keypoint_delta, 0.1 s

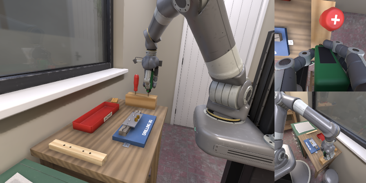R 80 207 816, 1 100 9, 28 -9 95, 36, tips 0 -25 175, 30 15 175, 0 34 179, -30 16 175. Camera 1200, 1 29 96, 100 -5 0

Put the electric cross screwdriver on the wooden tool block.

R500500500499500495502500504t500499500i500502500m500501500r500502500
